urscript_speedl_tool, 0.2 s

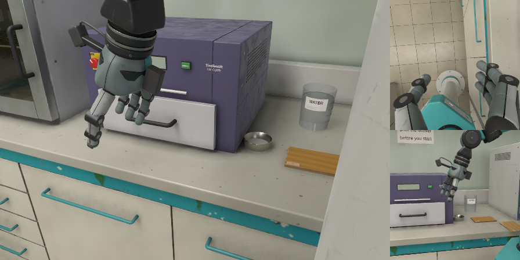R -122 191 406, -31 93 20, 41 -6 91, 71, tips 0 -47 122, 19 39 123, 0 39 123, -19 39 123. Camera 431, 0 45 89, 100 1 0

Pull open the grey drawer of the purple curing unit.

speedl(in_tool([0.076, 0.187, 0.119, -0.29, -0.25, -0.12]), a=5)
rq_move(117)
set_thumb([0.000, 0.024, -0.004])
set_index([0.000, -0.007, 0.001])
set_middle([0.000, -0.007, 0.001])
set_ring([0.000, -0.007, 0.001])
